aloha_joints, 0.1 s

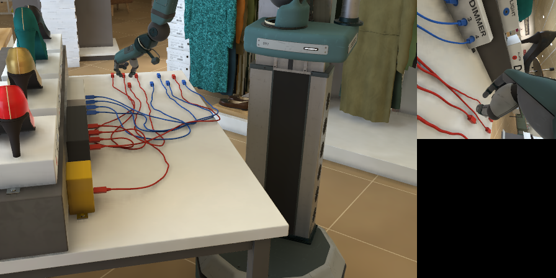R joints 93 56 108 -32 -41, 16 -589 71, -41 -28 -87, 47 -88 6, 10, tips 15 29 124, 15 65 125, 6 44 74. Torso joints 699. Base. Camera 1583 372 628, -85 -34 -41, -38 93 2
[1.628, 0.973, 1.878, -0.561, -0.710, 0.10, 0.015, 0.029, 0.124, 0.015, 0.065, 0.125, 0.006, 0.044, 0.074, 0.699, 0.000, 0.000, 0.000]

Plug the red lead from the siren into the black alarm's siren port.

[1.669, 1.016, 1.828, -0.573, -0.891, 0.11, 0.015, 0.030, 0.124, 0.015, 0.064, 0.125, 0.006, 0.044, 0.074, 0.699, 0.000, 0.000, 0.000]
